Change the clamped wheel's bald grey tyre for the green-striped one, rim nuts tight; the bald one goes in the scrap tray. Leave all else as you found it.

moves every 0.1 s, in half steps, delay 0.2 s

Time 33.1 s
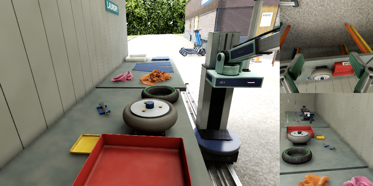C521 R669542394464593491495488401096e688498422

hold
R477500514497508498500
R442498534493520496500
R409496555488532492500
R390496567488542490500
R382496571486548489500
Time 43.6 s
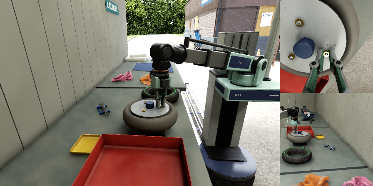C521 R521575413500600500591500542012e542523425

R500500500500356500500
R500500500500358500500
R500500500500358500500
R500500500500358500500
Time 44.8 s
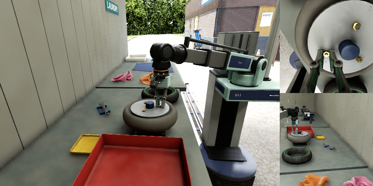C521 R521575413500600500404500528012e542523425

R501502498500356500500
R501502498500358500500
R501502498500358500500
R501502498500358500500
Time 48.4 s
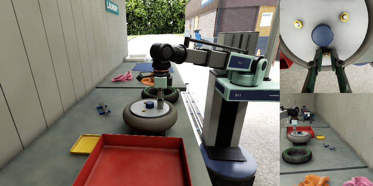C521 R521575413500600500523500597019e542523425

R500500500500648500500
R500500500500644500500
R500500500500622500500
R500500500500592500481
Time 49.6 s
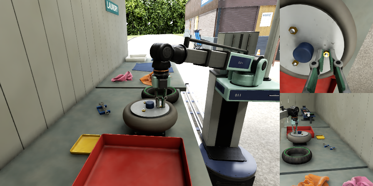C521 R521575413500600500600500509012e542523425

R500500500500358500500
R500500500500358500500
R500502500500360500500
R500502500500360500500
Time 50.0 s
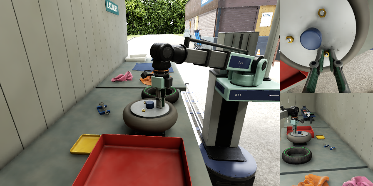C521 R521575413500600500556500583012e542523425

R500502500500358500500
R500502500500358500500
R500502500500358500500
R500502500500358500500
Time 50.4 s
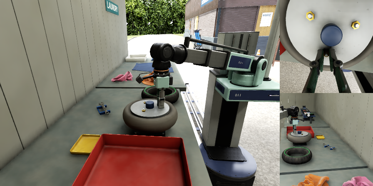C521 R521575413500600500480500598012e542523425

R500502500500358500500
R500502500500358500500
R501502498500358500500
R501502498500358500500
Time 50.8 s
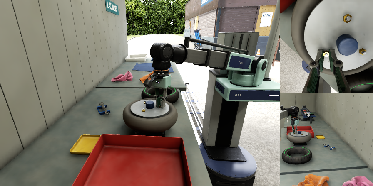C521 R521575413500600500421500562012e542523426

R501502498500358500500
R501502498500358500500
R501502498500358500500
R501502498500358500500
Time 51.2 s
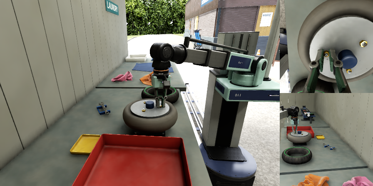C521 R521575413500600500403500477012e542523426

R501502498500360500500
R501502498500360500500
R501502498500358500500
R501502498500366500500
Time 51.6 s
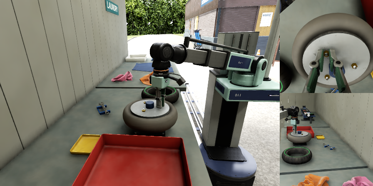C521 R521575413500600500441500419012e542523425

R501502498500402500500
hold
R501502498500478500500
hold
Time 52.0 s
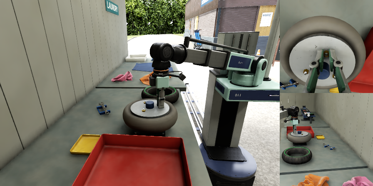C521 R521575413500600500514500401012e542523425

hold
hold
R500502500500504500510
R500502500500516500507
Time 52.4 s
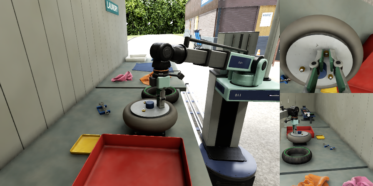C521 R521575413500600500529500404012e542523425

R500502500500554500500
R500502500500596500500
R500500500500628500500
R500500500500642500500
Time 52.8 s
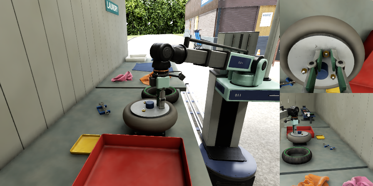C521 R521575413500600500514500401019e542523425

R500500500500646500500
R500500500500648500500
R500500500500648500500
R500500500500648500500
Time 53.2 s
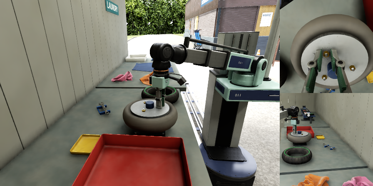C521 R521575413500600500448500415019e542523425

R500500500500648500500
R500500500500648500500
R500500500500648500500
R500500500500648500500
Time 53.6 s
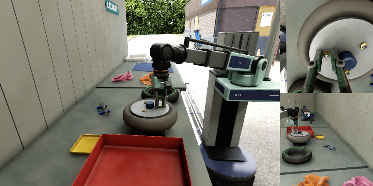C521 R521575413500600500402500481019e542523425

R500500500500648500500
R500500500500648500500
R500500500500648500500
R500500500500650500500
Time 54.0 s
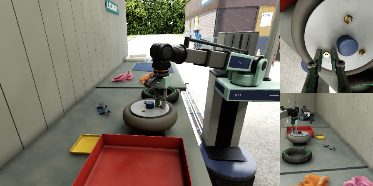C521 R521575413500600500420500560019e542523425

R500500500500650500500
R500500500500648500500
R500500500500648500500
R500500500500648500500
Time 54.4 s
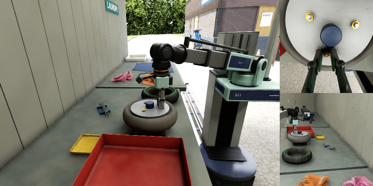C521 R521575413500600500502500600019e542523425

R500500500500648500500
R500500500500648500500
R500500500500648500500
R500500500500644500500
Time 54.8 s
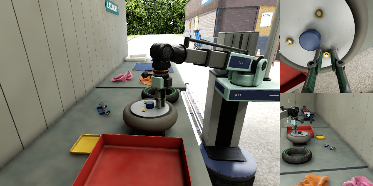C521 R521575413500600500576500565019e542523425

R500500500500622500500
R500500500500592500481
hold
R500500500499514502500
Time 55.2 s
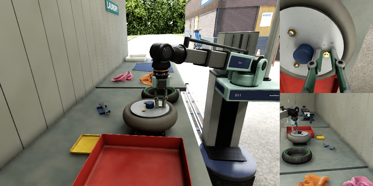C521 R521575413500600500600500495019e542523425

R500500500499460502500
R500502500500412500500
R500502500500378500500
R500502500500364500500
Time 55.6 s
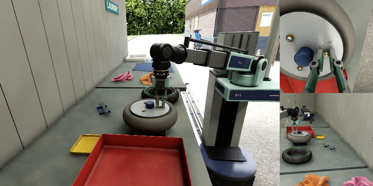C521 R521575413500600500600500492012e542523425

R500502500500360500500
R500502500500358500500
R500502500500358500500
R500502500500358500500
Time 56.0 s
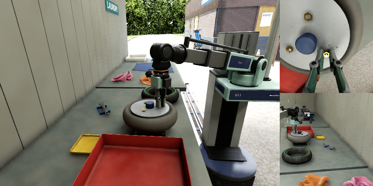C521 R521575413500600500578500562012e542523425

R500502500500358500500
R500502500500358500500
R500502500500358500500
R500502500500358500500
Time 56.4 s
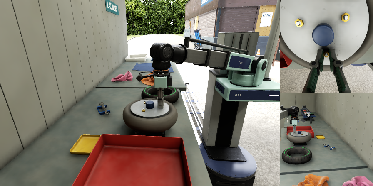C521 R521575413500600500509500600012e542523425

R500502500500360500500
R500502500500360500500
R500502500500358500500
R500502500500358500500
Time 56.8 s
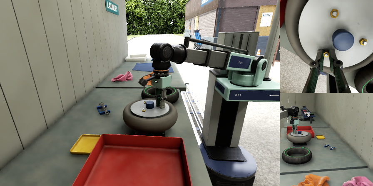C521 R521575413500600500435500576012e542523425

R501502498500358500500
R501502498500358500500
R501502498500358500500
R501502498500358500500
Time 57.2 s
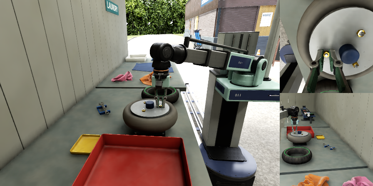C521 R521575413500600500400500507012e542523425

R501502498500358500500
R501502498500358500500
R501502498500358500500
R501502498500358500500
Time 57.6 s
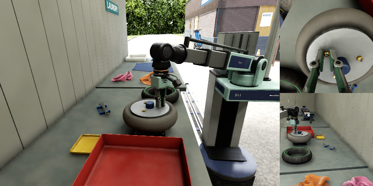C521 R521575413500600500426500433012e542523425

R501502498500358500500
R501502498500366500500
R501502498498404499500
R500502500498446499500
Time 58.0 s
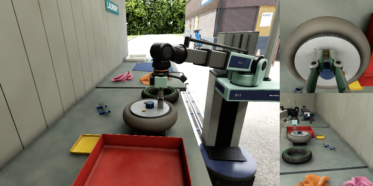C521 R521575413500600500486500401012e542523425

hold
hold
hold
hold
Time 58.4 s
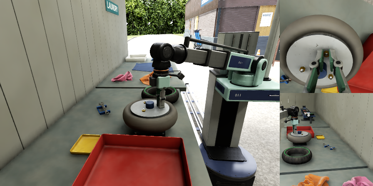C521 R521575413500600500529500404012e542522425

R501504498500502500510
R501504498500504500507
R501504498500506500500
R500502500500514500500
R500498500500550500500
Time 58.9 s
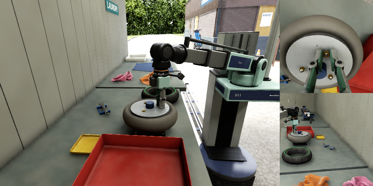C521 R521575413500600500528500404023e542523425

R500498500500590500500
R500500500500622500500
R500500500500636500500
R500500500500640500500
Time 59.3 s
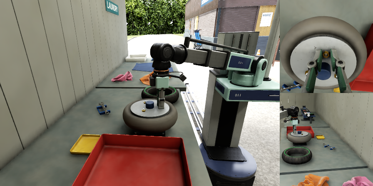C521 R521575413500600500497500400019e542523425

R500500500500642500500
R500500500498642499500
R500500500498642499500
R500500500500642500500
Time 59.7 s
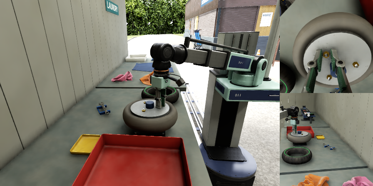C521 R521575413499600500434500424019e542523425

R500500500500642500500
R500500500500642500500
R500500500500642500500
R500500500500642500500
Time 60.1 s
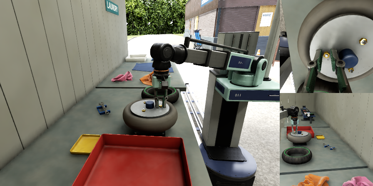C521 R521575413500600500400500505019e542523425

R500500500498642499500
R500500500498642499500
R499500502500642500500
R500500500500642500500
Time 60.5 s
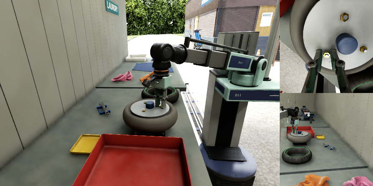C521 R521575413500600500434500575019e542523425

R500500500500642500500
R500500500500642500500
R500500500500638500500
R500498500500614500500
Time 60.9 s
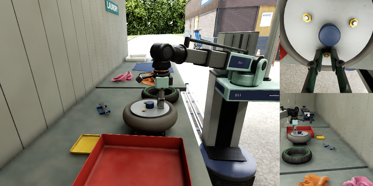C521 R521575413500600500508500600019e542523425

R500496500500582500481
R499494502500546500500
R499496502500518500500
hold
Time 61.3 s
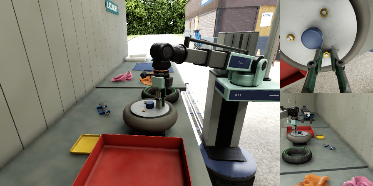C521 R521574413500600500564500577015e542522425

R500498500500490500500
R500498500500452500500
R500498500500410500500
R500498500500378500500
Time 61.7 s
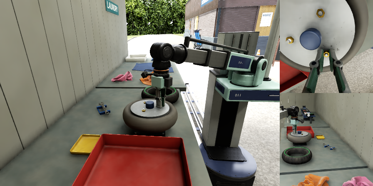C521 R521574413500600500565500576012e542522425

R500498500500364500500
R500498500500360500500
R500498500500358500500
R500498500500358500500
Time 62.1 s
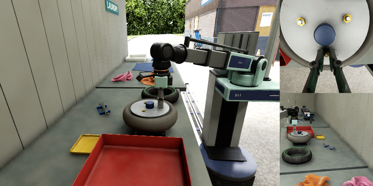C521 R521574413500600500505500600012e542522425

R500498500500358500500
R500498500501358498500
R500498500501358498500
R500498500500358500500
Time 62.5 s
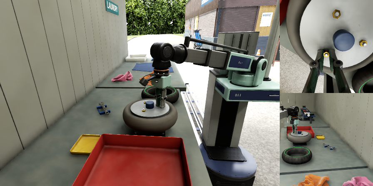C521 R521574413500600500432500573012e542522425

R500498500500358500500
R500498500500358500500
R500498500500358500500
R500498500500358500500
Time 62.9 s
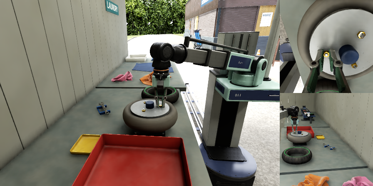C521 R521574413500600500400500502012e542522425

R500498500500364500500
R500498500500402500500
R500496500500444500500
R500494500
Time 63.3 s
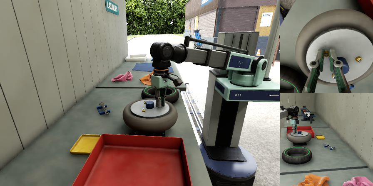C521 R521574413500600500428500431012e542522425

R500492500
R500494500
hold
hold
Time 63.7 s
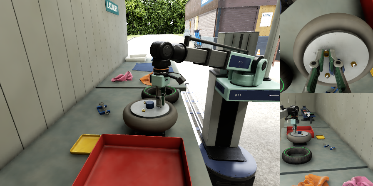C521 R521573413500600500440500420012e542521425

hold
R500484500500504500500
R498468499500506500500
R489448498500514500500
R474442493500520500500
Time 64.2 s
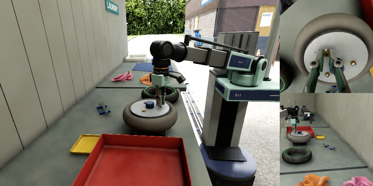C521 R521572413500600500439500421012e542521425

R440460485500530500500
R409486474500534500500
R385508468501538498500
R374520466500540500500
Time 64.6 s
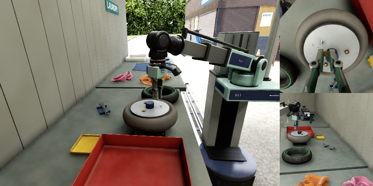C521 R515564412500600500430500429012e538513424

R371522466500544500500
R373524468499544502500
R373524468499546502500
R374524466499544502500
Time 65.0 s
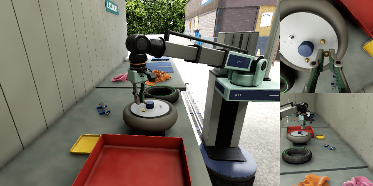C521 R498566407500600500417500444012e519514418

R373524465500544500500
R373526465500544500500
R371526466500546500500
R373530468500546500500
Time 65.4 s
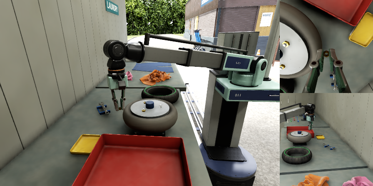C521 R477570401500600500406500467012e499518413

R378540468499546502500
R388552470499544502500
R413562477501538503500
R439568484502528501500
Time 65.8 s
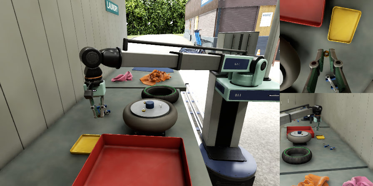C521 R454576395500600500400500496012e478522407

R468552491500518500500
hold
hold
hold
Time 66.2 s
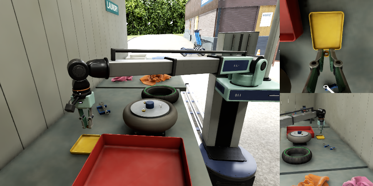C521 R444586393500600500401500512012e466530403

hold
R503524495
R507546490
R509566487
R508566488
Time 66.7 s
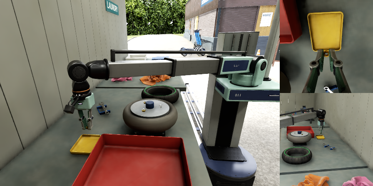C521 R444587393500600500401500512012e466532403

R504558493
R502546497
R501526498
R501514498500500500510
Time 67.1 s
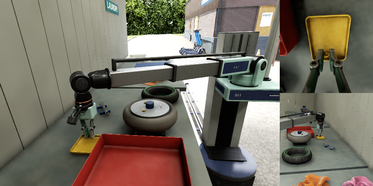C521 R445596391500600500401500512012e467542402

R501504498500500500507
R500502500
hold
hold
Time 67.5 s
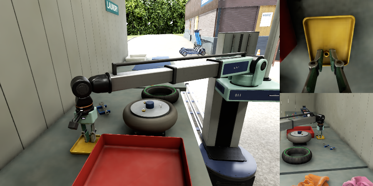C521 R445601390500600500401500512016e467545401

hold
R500480500500508500500
R500458500500518500500
R502426501500548500500
R505406503500578500500
R520396510500604500500
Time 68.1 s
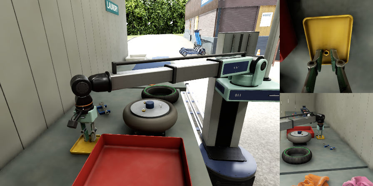C521 R445600391500600500401500514019e467543402

R536402521500620500500
R548420529500630500500
R555440533500634500500
R558456535500634500500
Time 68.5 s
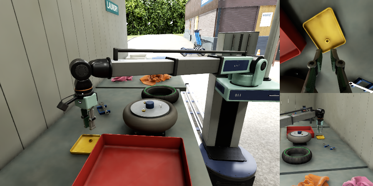C521 R447583392500600500422500562019e470528403

R566466538500634500500
R573472542500634500500
R578474546500636500500
R583478549500636500500
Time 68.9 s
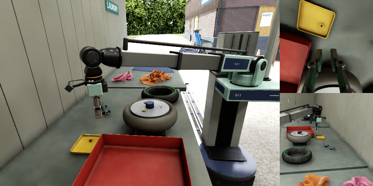C521 R457574398499600500485500599019e479521408

R584480550500636500500
R586480551498636499500
R588478552498636499500
R591478554498634499500
